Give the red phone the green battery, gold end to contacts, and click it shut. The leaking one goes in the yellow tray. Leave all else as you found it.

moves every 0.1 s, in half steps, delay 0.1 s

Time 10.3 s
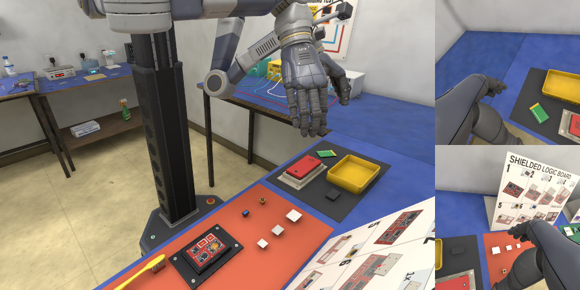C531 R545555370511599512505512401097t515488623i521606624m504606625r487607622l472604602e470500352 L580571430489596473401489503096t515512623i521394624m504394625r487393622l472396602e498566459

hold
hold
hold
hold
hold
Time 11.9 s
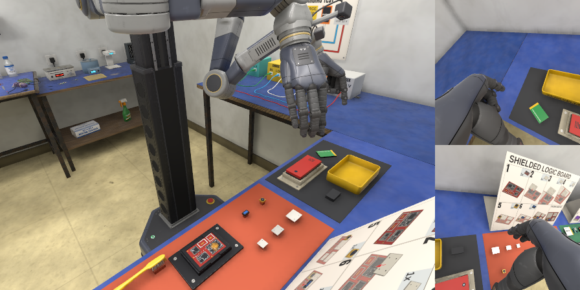C531 R545555370511599512505512401097t515488623i521606624m504606625r487607622l472604602e470500352 L580571430489596474401489503072t515512623i515394624m506456576r490460570l479461562e498566458

Lr500499497
Lr500500498
Ri498500500m500487500r500495501 Lr500500498
Ri496500500m500461491r500472499l501485506 Lr500500499
Ri495500500m501444468r501440477l505454502
Rm502456454r502443452l507438477
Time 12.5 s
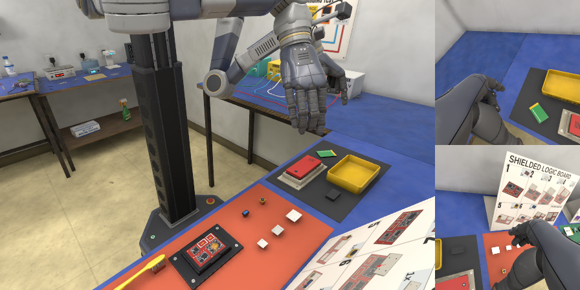C531 R545555370511599512505512401088t515488623i518605624m504576620r486585622l473594607e470500352 L580571430489596474401489503072t515512623i515394624m506456574r490460566l479461560e498566458

Ri498500500m502479462r506470449l506455454
Rm501495481r502494470l504484459
Rr500500489
Rm500500498l501500495
Rl501501498
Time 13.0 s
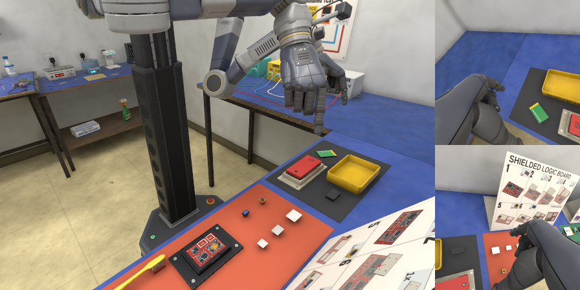C531 R545555370511599512505512401072t515488623i515605624m506543575r490540567l478539561e470500352 L580571430489596474401489503072t515512623i515394624m506456574r490460566l479461560e498566458

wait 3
R500502506502498500500
R503506514504494498500e498520500
R507510522504488496500e498536502
R510516528506484496500e498544504
R512518535510482493500e494558506
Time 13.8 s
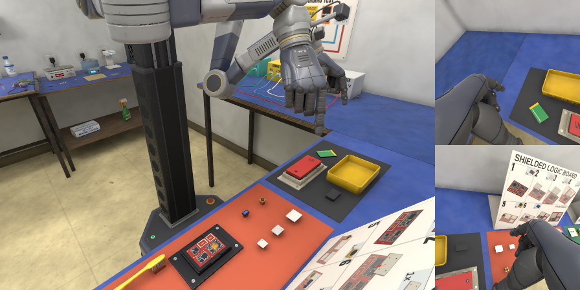C531 R546557372512598515510514401072t515488623i515606624m506544574r490540566l479539560e470504352 L580571430489596474401489503072t515512623i515394624m506456574r490460566l479461560e498566458

R514518541511480489500e490568509
R514516541511478487500e487574513
R512514539509478485500e483582519
R512512533509480483500e479590527
R510510528509482481500e474592535
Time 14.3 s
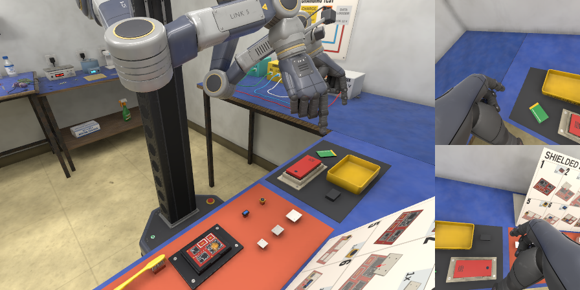C531 R550561383517595527531521407072t515488623i515606624m506544574r490540566l479539560e467522355 L580571430489596474401489503072t515512623i515394624m506456574r490460566l479461560e498566458

R507508518507486482500e470590542
R500508508505490482500e469588548
R496510498503494482500e465584552
R489514487501500484500e463576556
R483516477499502488500e461566560
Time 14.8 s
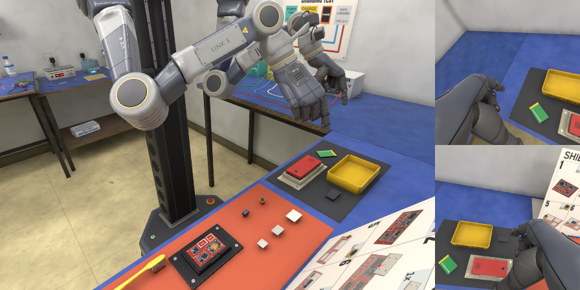C531 R552564387528589535545520413072t515488623i515606624m506544574r490540566l479539560e459547367 L580571430489596474401489503072t515512623i515394624m506456574r490460566l479461560e498566458

R476518473497504490500e463558560
R472520471496506494500e465548558
R470522470494508496500e469540552
R470520474494508498500e472532546
R473518477496506500500e478524539
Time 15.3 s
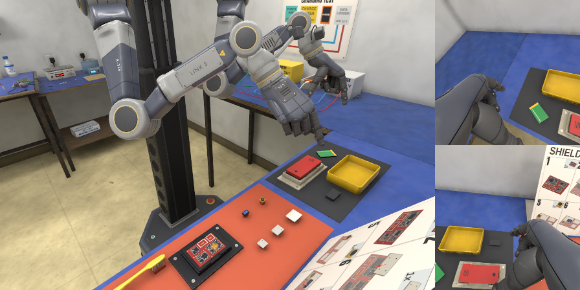C531 R547569379537588532543514411072t515488623i515606624m506544574r490540566l479539560e449562383 L580571430489596473401489503072t515512623i515394624m506456574r490460566l479461560e498566458

R477516483496504500500e484516529
R483510489496504500500e489510519
R492504494
hold
hold
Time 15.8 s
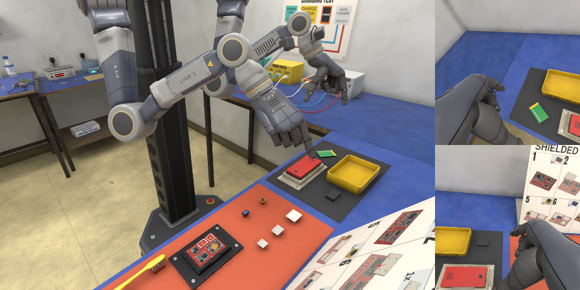C531 R542573374538588527539511409072t515488623i515606624m506544574r490540566l479539560e444566390 L580571430489596474401489503072t515512623i515394624m506456574r490460566l479461560e498566458

hold
hold
hold
R496498504
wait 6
R496506504502496496500t500505501i500496501 L493506490498510500500t500495502i500511502
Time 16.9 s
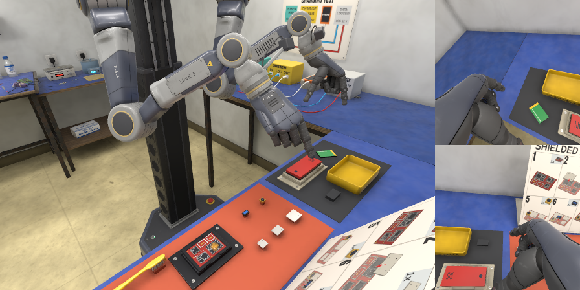C531 R542573374538589527539511409072t515488623i515606624m506544574r490540566l479539560e444566390 L580571430489596474401489503072t515512623i515394624m506456574r490460566l479461560e498566458

R494514504502492492500t500512502i500489502 L487512479496520498500t500488502i500518502
R492520506503490488500t500513501i500487501 L480516473494528498500t500489501i500515501
R492524508503488486500t500512500i500487500 L478520469494532498500t500488500i500511500
R490528507503486484500t500510500i500489500 L480522465494532496500t500491500i500504500
R490530507505486484500t500501500i500498500 L480522463492534496500t500490500i500504500
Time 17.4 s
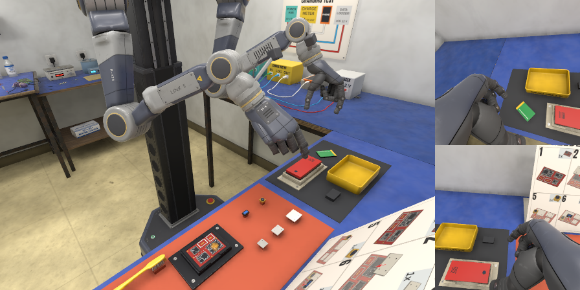C531 R540578376543584533548509413048t515504625i515589625m506544574r490540566l479539560e438569397 L576576423484595473404491525047t515497625i515415626m506456574r490460566l479461560e498568465

R492532506505486482500t500513500i500487500m500500498r500500498l500500498 L478520465492534498500t500491500i501511499m500500499r500500499l500500499
R492532508503484482500t500503500i500497500m500500499r499500500l500499500 L478520465494534498500t500500499i500502500m500501500r500499500l501500500
R490530509503484484500t500502500m500500501 L480522465494534498500t500497500i500504500
R490528507503486484500t500499500i500503500m500500501r500500501l500500501 L480522465492534496500t500499500i500496500
R492524506503488486500 L480520465492532496500t500499500i500497500
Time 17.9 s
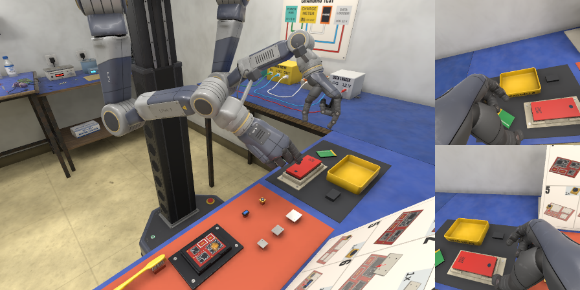C531 R539585378550576542560505420037t515511625i515581626m506544574r490540566l479539560e430572410 L571581414477594473415494553036t515490624i515420625m506457574r490459566l479461560e500570472

R494518504503492488500 L480518467494532498500m500499500
R496512502502494492500 L482514473494526498500
R496508502 L487510481496518498500
R496504502500498498500 L491506488498510500500
L496502496498506500500
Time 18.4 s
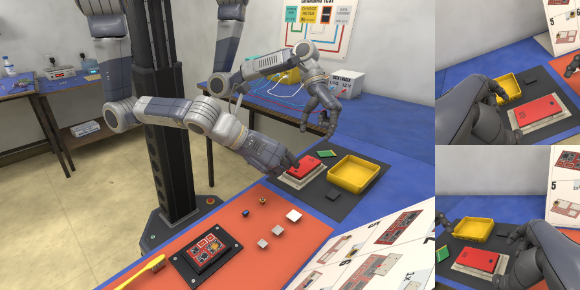C531 R538590379553570548566501425037t515511625i515582626m506544574r490540566l479539560e429572416 L566586405472593475432500574037t515489624i515418625m506456574r490459566l479461560e501570472

hold
R500500502
hold
hold
R513510509502500498500 L496506496t500499500i500501500
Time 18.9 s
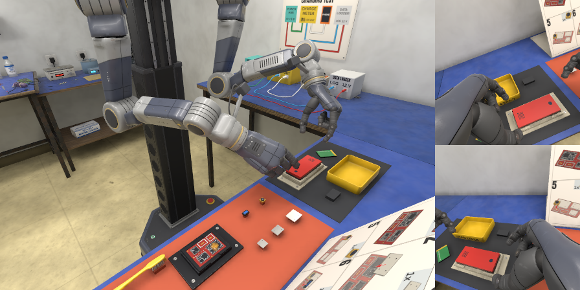C531 R538590379554570548567500425037t515511625i515582626m506544574r490540566l479539560e429572416 L566586405472593475434500575037t515489624i515418625m506456574r490459566l479461560e502570471

R529524518504500496500t500505499i500495499m500500499r500500499l500500499 L492512492t500494500i500505500m500500499r500500499l500500499e494500504
R544538528506500494500t500501500i500499500m500500501r500501500 L491514488t500499500i500501500m500501500r500501500l499500500
R550544531506500494500t500507499i500493499m500500499r500500499 L489516485500498498500
R544542530504500494500t500499500i500501500m500500501r500500501 L487522483
R531536524 L485526483
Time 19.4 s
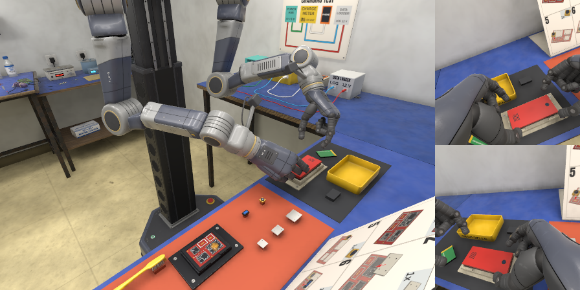C531 R548599385556565551567501426030t515516624i515577625m506544574r490540566l478539559e430572412 L564590401473593475433501574034t515487624i515419625m506457574r490460566l478461560e501570474

R521528517 L485526481498498498500m500499500l501500500
R513522511t500504500i500496500 L485526479
R504512506m500500499 L485526481
Rt500505500i500495500 L485526483
Rt499500500i500496500 L489522487
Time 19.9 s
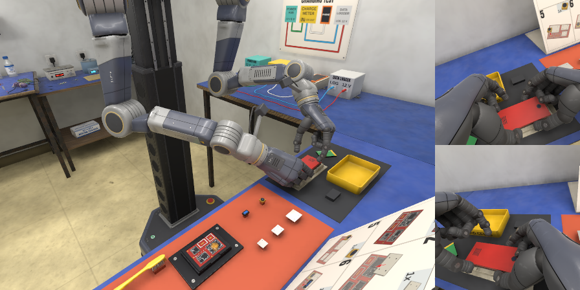C531 R553605388557564551567500426029t515517624i515577625m506544575r490540566l478539559e432571408 L560597396474593474432501574035t515488624i515419625m506456574r490460566l479461560e502571480

Rt500508499i500492499r500500499 L492518492
Rt502526494i503476494m500500497r500500497l501500498 L492516496
R498498502t504542485i505462485 L494514498
R498492506494500508500t504544482i506458482m500500497r500500497l501500497 L496510498
R500484508487498515500t505544482i505456481m500500497r500500497 L496510498
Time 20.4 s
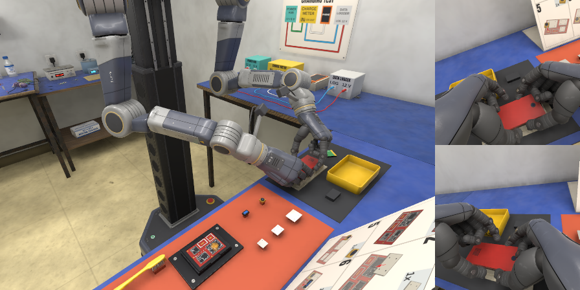C531 R552605388556565551567500425024t515520624i518574625m506544571r490540564l479539557e432571408 L558603394474593474432502574035t515488624i515419625m506456574r490460566l479461560e503571483

R503482510483498519500m500500497r500500497l500500498
R502482508483500517500i506455480m500500497r500500497l500500498
R502488504491500511500m500500497r500500497l500501498
hold
Rm500500497r500501498l500501498
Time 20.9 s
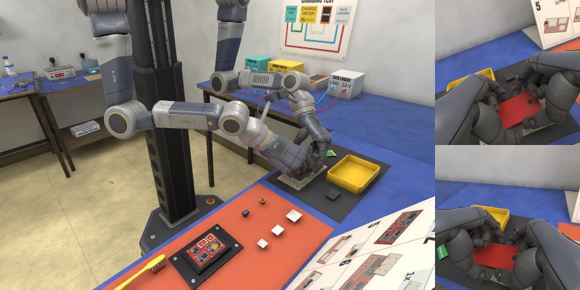C531 R553602389547578542567500426024t515521624i515575625m506544566r491540559l479540554e435571405 L558604393474593474432502574035t515488624i515419625m506456574r490460566l479461560e504571483

Lt500496500i500504500
Lt500495500i500505500
R498498502m500501498r499501498l500501499 Lt500495500i500505500
Lt500496500i500505500
Lt500501500i500505500
Rr500502499 Lt499500500i500501500
